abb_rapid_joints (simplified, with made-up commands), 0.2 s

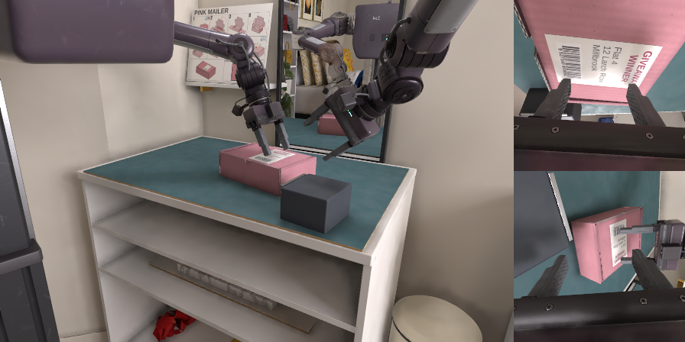R joints 93 47 -124 94 -19 34 -34, 497 -78 169, -4 77 -64, -3 64 77, 80. L joints 69 38 -87 80 -58 6 41, 543 94 106, 4 -47 -88, 100 5 2, 70. Torso joints 813. Base. Camera -113 -519 343, 65 69 -32, 73 -69 1
T_ROB_R: MoveAbsJ [93.2,47.1,-124.1,94.2,-18.7,33.7,-34.1], v10, fine, tool0;
T_ROB_R: g_MoveTo 80.1;
T_ROB_L: MoveAbsJ [69.2,38.1,-86.7,79.7,-57.7,5.8,40.8], v10, fine, tool0;
T_ROB_L: g_MoveTo 69.7;
Set_torso [813.2];
Set_base [0.0,0.0,0.0];

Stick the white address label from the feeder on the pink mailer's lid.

T_ROB_R: MoveAbsJ [93.1,47.0,-124.1,94.1,-18.7,33.8,-34.1], v10, fine, tool0;
T_ROB_L: MoveAbsJ [68.1,37.2,-87.2,78.1,-56.5,5.7,39.7], v80, fine, tool0;
